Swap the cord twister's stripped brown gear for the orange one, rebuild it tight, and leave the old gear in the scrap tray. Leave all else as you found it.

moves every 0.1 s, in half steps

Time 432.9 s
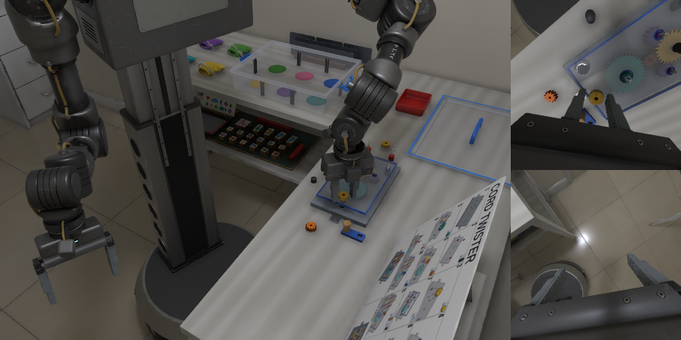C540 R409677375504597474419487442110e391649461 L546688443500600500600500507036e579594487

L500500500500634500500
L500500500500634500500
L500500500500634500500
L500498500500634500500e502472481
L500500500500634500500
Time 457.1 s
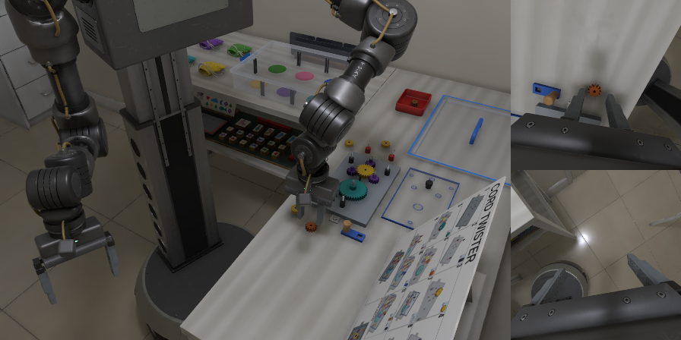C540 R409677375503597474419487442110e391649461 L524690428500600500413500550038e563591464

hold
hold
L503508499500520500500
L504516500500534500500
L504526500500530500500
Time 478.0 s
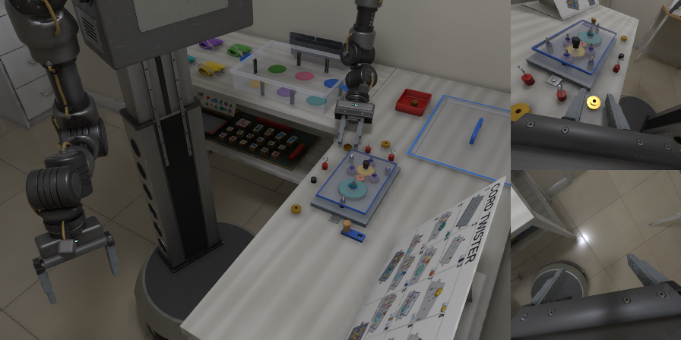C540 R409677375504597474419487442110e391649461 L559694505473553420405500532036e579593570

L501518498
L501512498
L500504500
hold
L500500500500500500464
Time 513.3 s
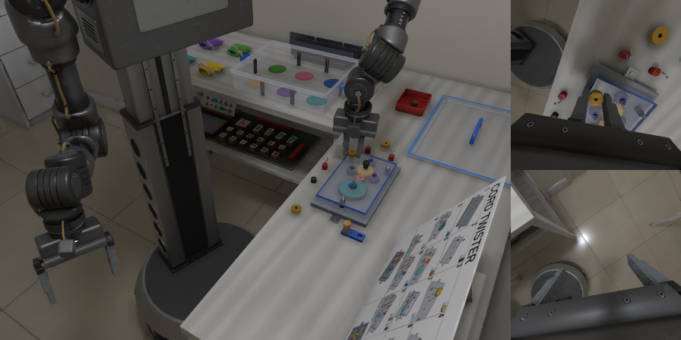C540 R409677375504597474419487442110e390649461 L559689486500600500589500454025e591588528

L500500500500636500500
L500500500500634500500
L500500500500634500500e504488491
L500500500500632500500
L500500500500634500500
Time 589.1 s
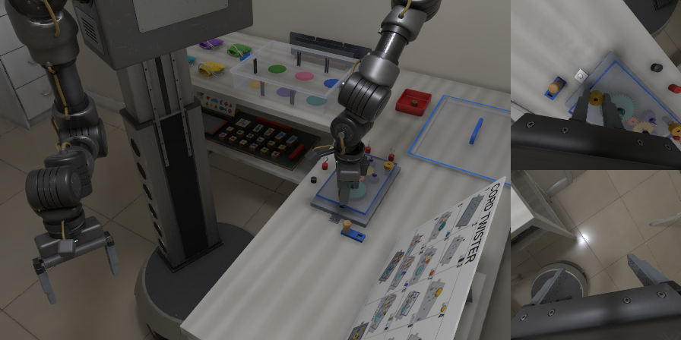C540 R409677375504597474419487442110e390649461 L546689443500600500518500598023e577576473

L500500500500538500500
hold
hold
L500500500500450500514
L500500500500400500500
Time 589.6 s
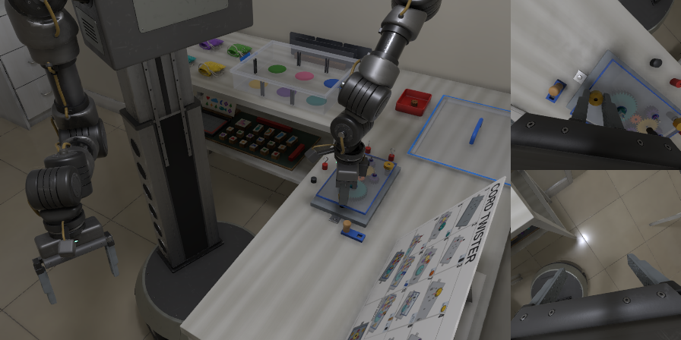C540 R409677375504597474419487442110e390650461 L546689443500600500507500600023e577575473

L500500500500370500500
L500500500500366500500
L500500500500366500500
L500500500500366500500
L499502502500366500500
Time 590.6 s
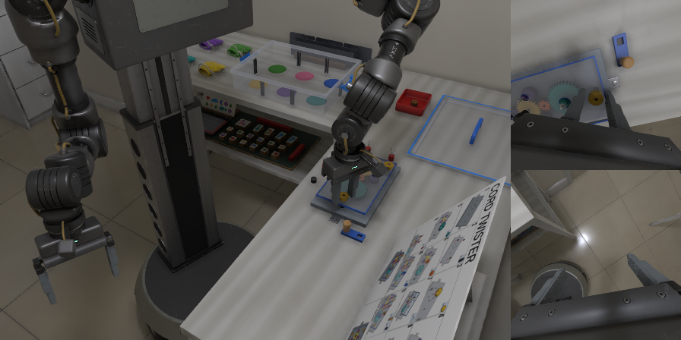C540 R409677375504597474419487442110e390649461 L546689443500600500417500444037e580590485

L500500500500366500500
L500500500500366500500
L500500500500368500500
L499500502500366500500e496520509
L500500500500368500500e498504499
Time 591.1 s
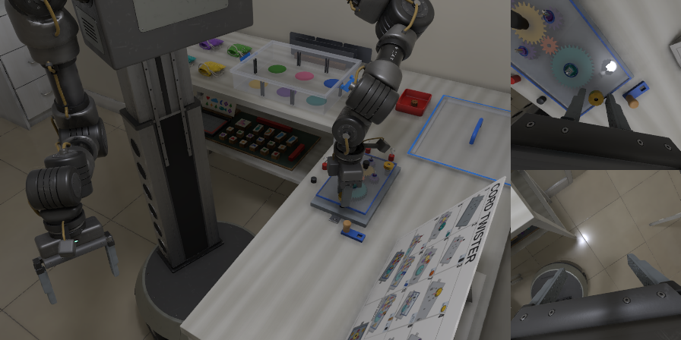C540 R409677375504597474419487442110e390649461 L546689443500600500514500401037e579596489

L500498500500366500500
L498498499500366500500e499498497
L499500502502366501500e500500500
L500500500500366500500e501492494
L500500500500366500500e500500500
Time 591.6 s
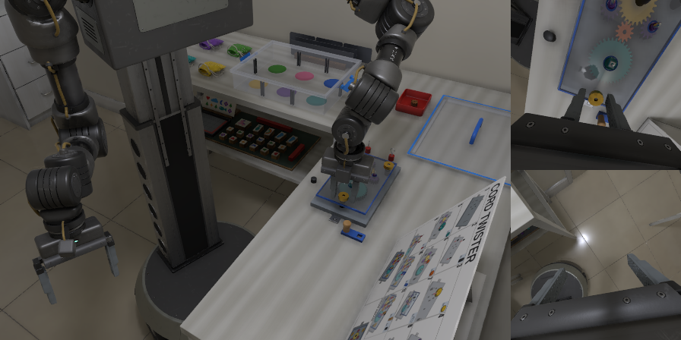C540 R409677375504597474419487442110e390649461 L546689443500600500595500470037e579596488

L500500500500366500500e500500500
L500500500500366500500e500502500
L500500500500366500500
L500500500500374500463
L500500500500414500500
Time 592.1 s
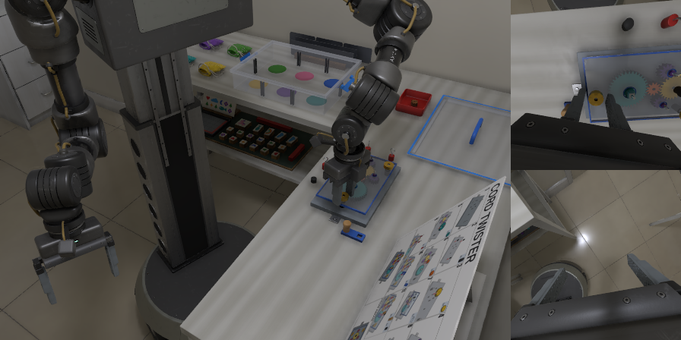C540 R409677375504597474419487442110e390649461 L546689443500600500577500563037e578598489

hold
hold
L500500500500508500500
L500500500500550500500e505484494
L500500500500596500500
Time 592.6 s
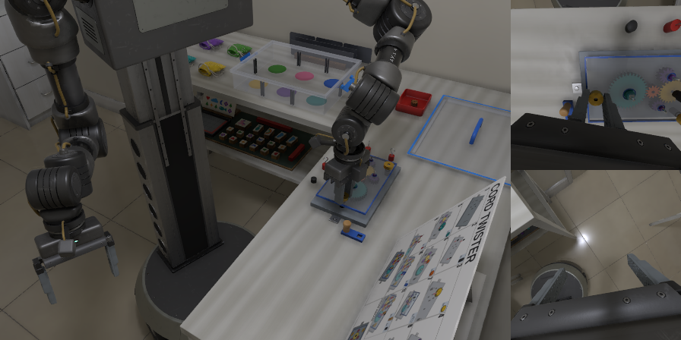C540 R409677375504597474419487442110e390649461 L546689443500600500579500561025e578598489

L500500500500626500500
L500500500500634500500
L500500500500632500500e507472485
L500500500500634500500
L500500500500634500500
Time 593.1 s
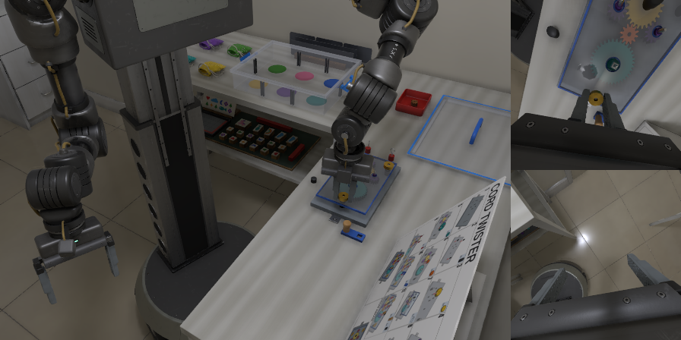C540 R409677375504597474419487442110e390649461 L546689443500600500590500456024e579592486

L500500500500634500500
L500500500500634500500e501472478
L500500500500634500500
L500500500500632500500
L500500500500634500500
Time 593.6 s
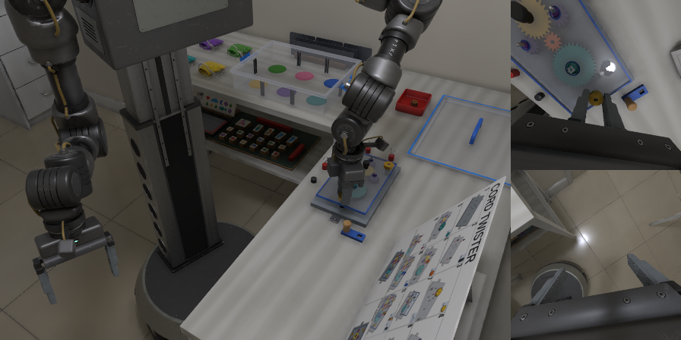C540 R409677375504597474419487442110e390649461 L546689443500600500500500400024e580586482

L500500500500634500500e496470474
L500500500500634500500
L500500500501634498500
L500500500501634498500
L500500500500632500500e495486487
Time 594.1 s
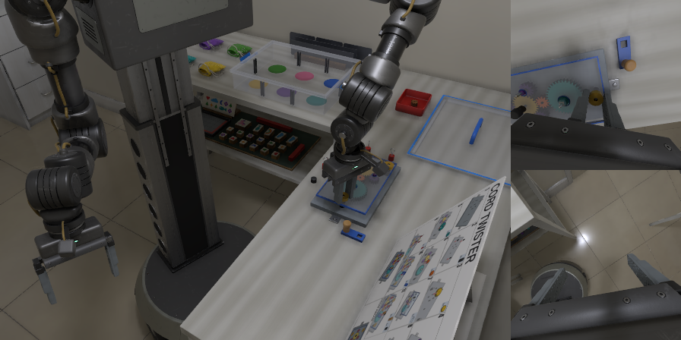C540 R409677375504597474419487442110e390649461 L546689443500600500415500447024e579579476

L499500502500634500500e499496497
L499500502500634500500e499498497
L499500502500634500500e500502500
L500500500500632500500e500500500
L500500500500634500500e499504502
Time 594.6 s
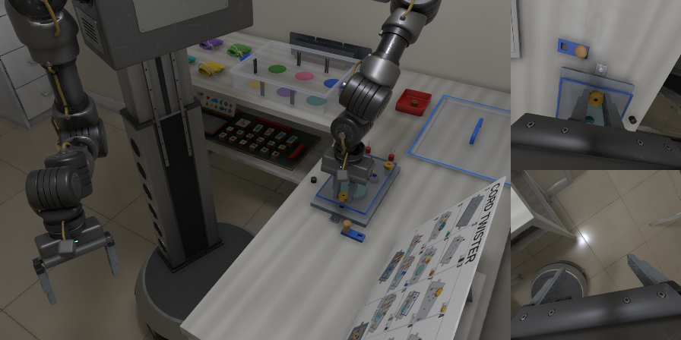C540 R409677375503597474419487442110e390649461 L546689443500600500415500553024e578578476

L500500500500636500500e501502503
L500500500500634500500e499498497
L500502500500634500500
L500502500500626500500
L500500500500584500500
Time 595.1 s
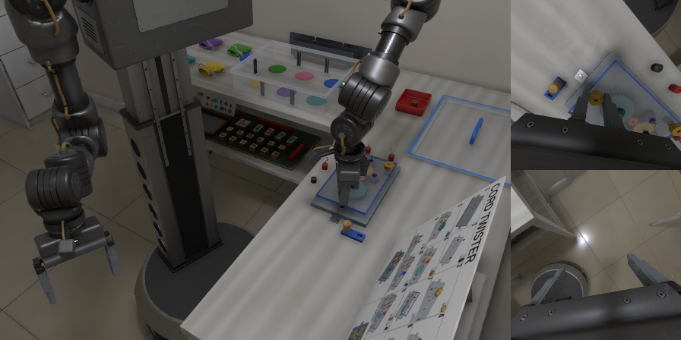C540 R409677376504597474419487442110e390649461 L546689443500600500519500598024e578576474

L500500500500538500500
hold
hold
L500500500500450500512
L500500500500400500500
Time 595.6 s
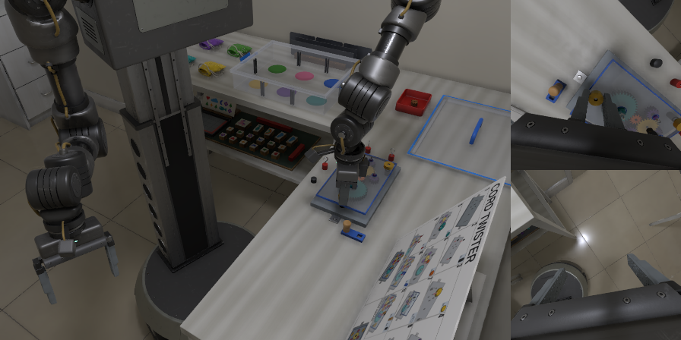C540 R409677375504597474419487442110e390649461 L546689443500600500508500600026e578576474

L500500500500370500500
L499502502500366500500
L500500500500366500500
L500500500500364500500
L500500500500366500500
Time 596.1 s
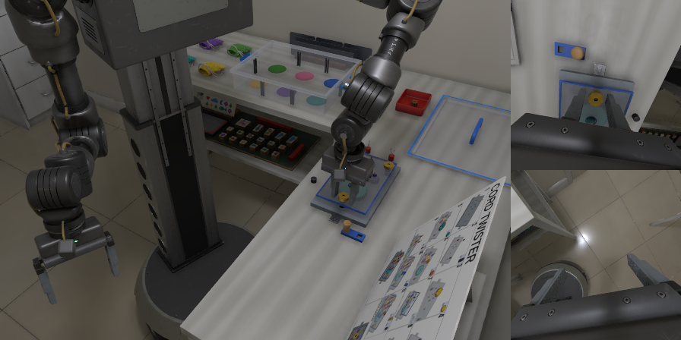C540 R409677375504597474419487442110e390649461 L546689443500600500413500550036e579583480

L499500502500366500500
L500500500500368500500e500522515
L500500500500366500500
L500500500500366500500
L500500500500366500500
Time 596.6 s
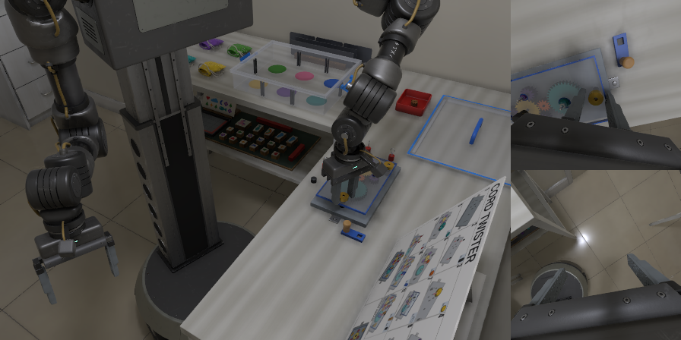C540 R409677375504597474419488442110e390649461 L546689443500600500417500444036e580590485

L500500500500368500500
L500500500500366500500
L500500500500366500500
L500500500502368501500e494518508
L500500500502368501500e498502499
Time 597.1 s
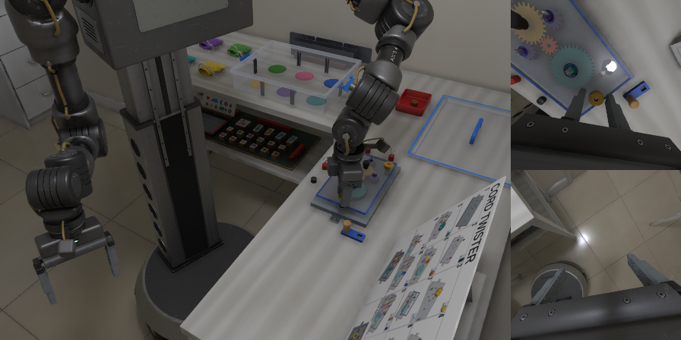C540 R409677375504597474419487442110e390649461 L546689443500600500514500401036e578597489

L500498500500366500500
L500500500500366500500e501498498
L500500500500374500463
L500500500500416500500e500498496
L498500499500464500500
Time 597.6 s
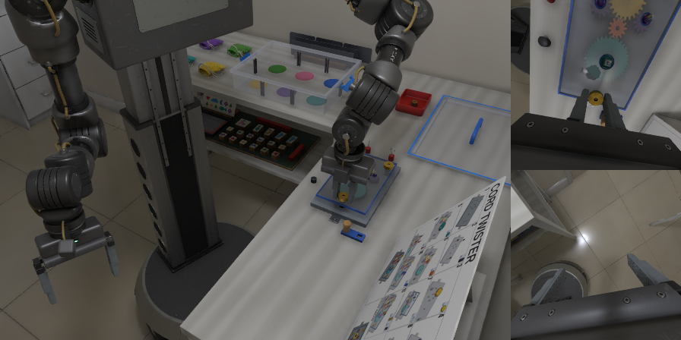C540 R409677375504597474419487442110e390649461 L546689443500600500587500450027e578597489

L500500500
L500500500500506500500
L500500500500540500500
L500500500500576500500
L500500500500600500500
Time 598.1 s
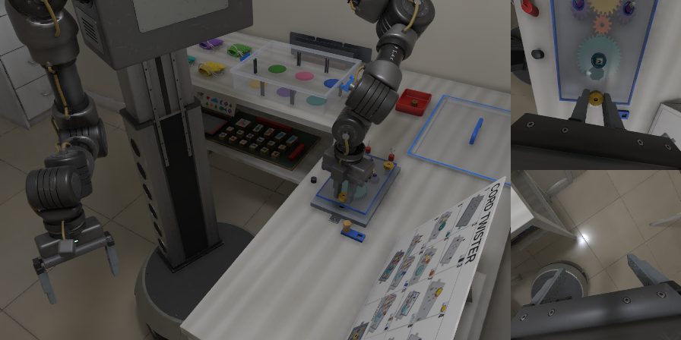C540 R409677375504597474419487442110e390649461 L546689443500600500568500427024e579595488

L500500500500606500500
L500500500500608500500
L500500500500608500500e501478483
L500500500500606500500
L500502500500604500500
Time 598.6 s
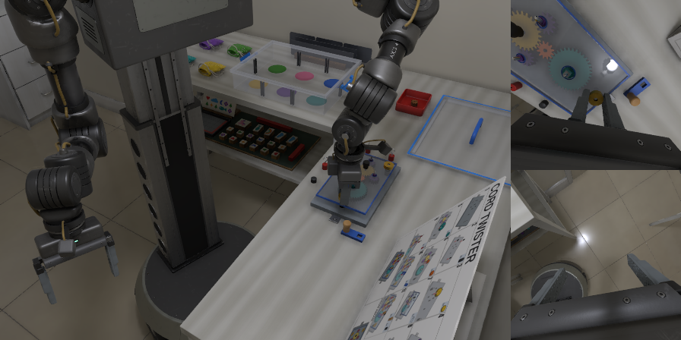C540 R409677375504597474419487442110e390649461 L546689443500600500486500401024e579591485

L500502500500582500500
L500502500500560500500
L500502500500546500500e500486489
L499502502500544500500
L499502502500544500500
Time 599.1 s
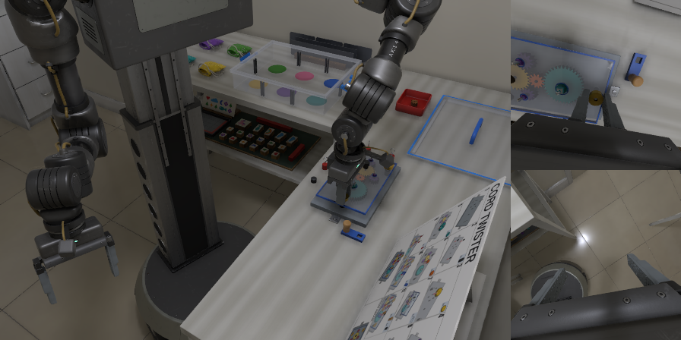C540 R409677375504597474419487442110e390649461 L546689443500600500441500419024e580587482

L499502502500542500500
L499502502500542500500
L500502500500542500500
L500502500500544500500
L500502500500544500500
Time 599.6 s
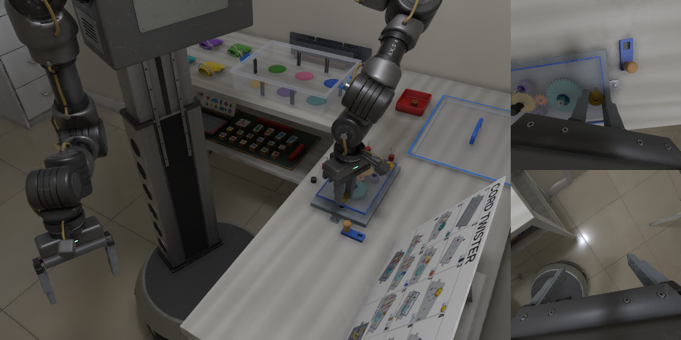C540 R409677375504597474419487442110e390649461 L546689443500600500416500446024e579585481

L499500502500544500500
L499500502500542500500
L499500502500542500500
L499500502500542500500
L499500502500542500500
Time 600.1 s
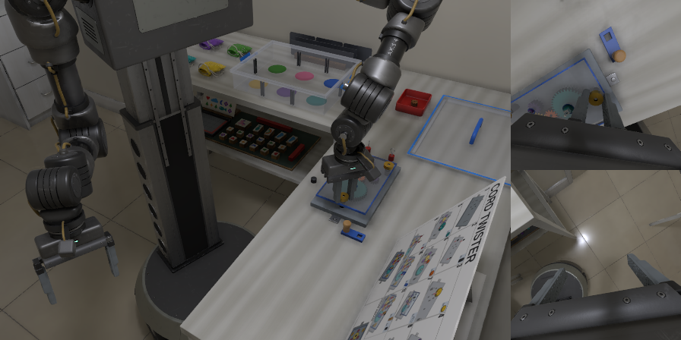C540 R409677375504597474419487442110e390649461 L546689443500600500402500479024e579583480

L499500502500542500500
L500500500500544500500e497486488
L500500500500544500500
L500500500500544500500
L500500500500542500500
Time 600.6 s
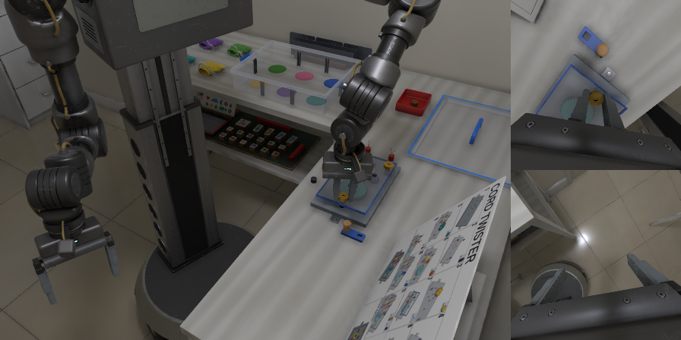C540 R409677375504597474419487442110e390649461 L546689443500600500401500516024e579581477

L499500502500542500500
L499500502500542500500
L499500502500542500500
L500500500500542500500
L500500500500544500500
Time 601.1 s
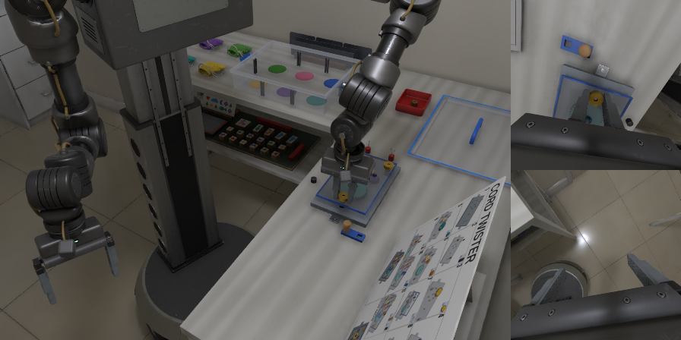C540 R409677375504597474419487442110e390649461 L546689443500600500413500549024e578579476

L500500500500544500500e501504503
L500500500500542500500
L500500500500542500500
L500500500500542500500
L500500500500542500500
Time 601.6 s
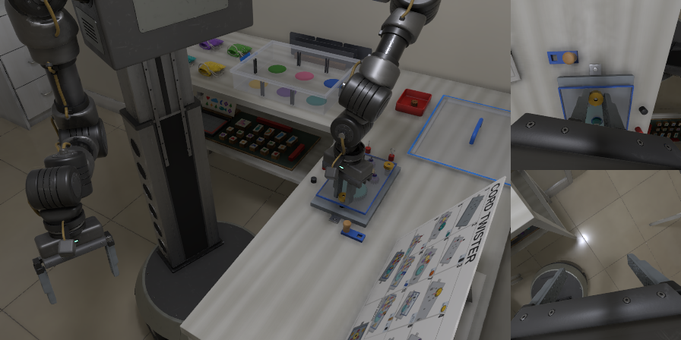C540 R409677375504597474419487442110e390649461 L546689443500600500436500577024e578578475

L500500500500542500500e502504505
L500500500500544500500
L500500500500544500500e500508504
L500500500500544500500
L500500500500542500500
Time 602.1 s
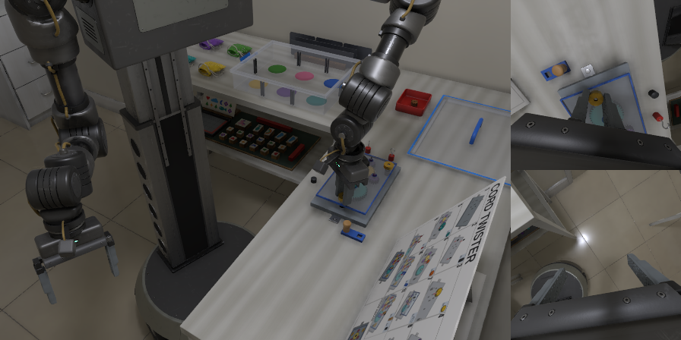C540 R409677375504597474419487442110e390649461 L546689443500600500468500595024e578579476

L500500500500542500500e500500500
L500500500500544500500e502506505
L500500500500542500500
L500500500500488500500e499498497
hold
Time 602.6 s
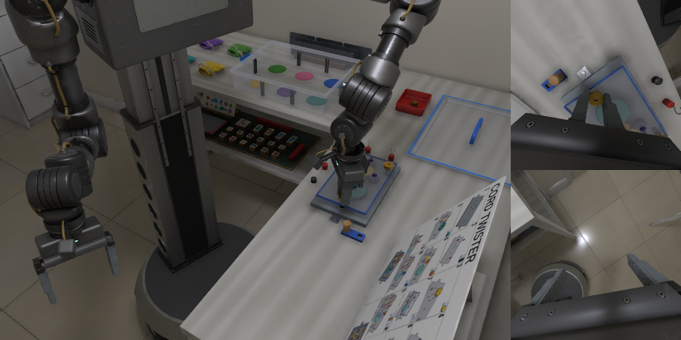C540 R409677375504597474419487442110e390649461 L546689443500600500483500599024e578579476

hold
hold
hold
L500500500500508500500
L500500500500514500500
L500500500500514500500
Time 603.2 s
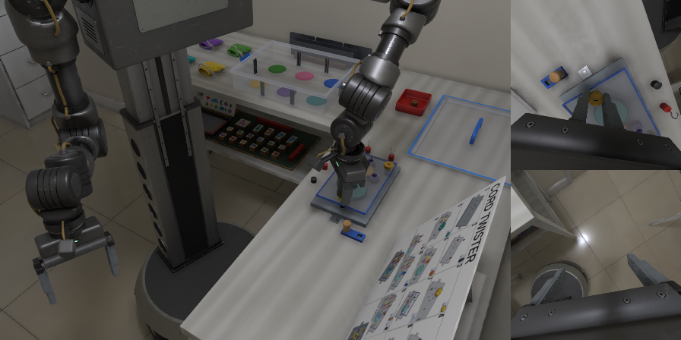C540 R409677375504597474419487442110e390649461 L546689443500600500483500598023e578578476

L500500500500510500500
hold
hold
L500500500500502500514
hold
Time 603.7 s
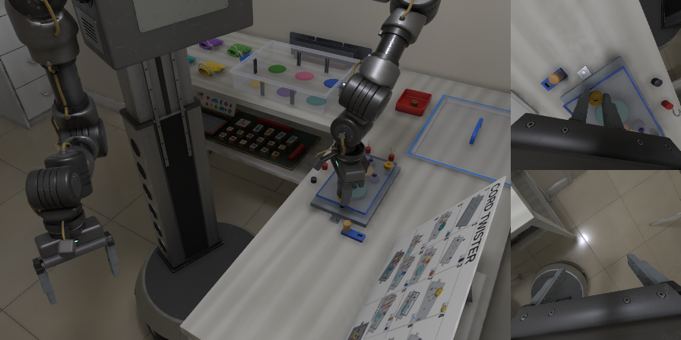C540 R409677375504597474419487442110e390649461 L546689443500600500486500599023e578578475

L500500500500502500500
hold
L499496502
L498476510
L496458524500498500491
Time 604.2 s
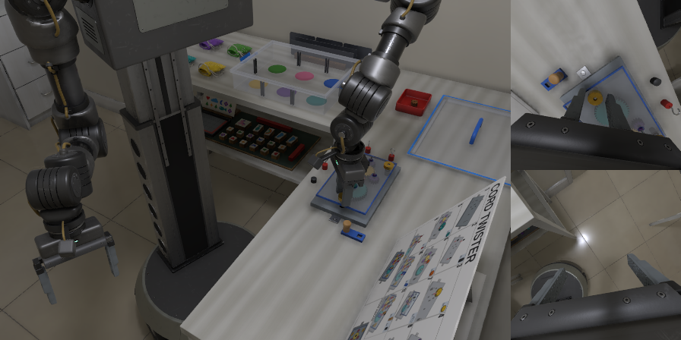C540 R409677375504597474419487442110e390649461 L546689443500600500487500599037e579577476

L492460558500494500500
L486478590500492500500
L483492613500490500500e536518577
L481498616500490500500e532530585
L482504615500490500500e527530582
